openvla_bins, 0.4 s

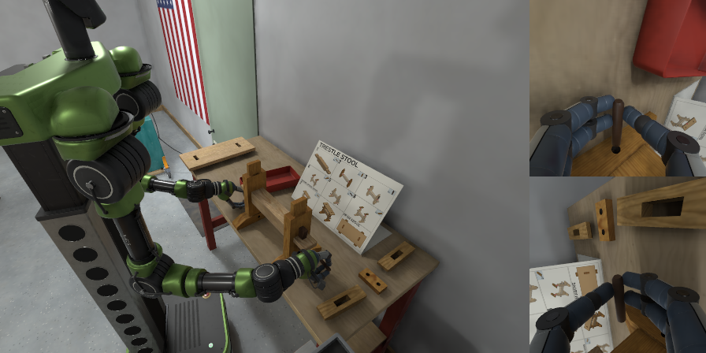R 194 285 852, 67 29 68, -52 84 16, 7, tips 0 -12 145, 12 13 146, -12 13 146. L -95 117 1238, 65 49 58, 64 -77 -6, 7, tips 0 13 146, 12 -12 147, -12 -11 146. Base. Camera 833, -2 -82 -57

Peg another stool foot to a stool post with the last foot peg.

110 146 167 129 96 140 0 128 128 128 128 128 128 128 128 128 129 128 128 128 129 128 0 128 128 128 128 128 128 128 128 128 128 128 128
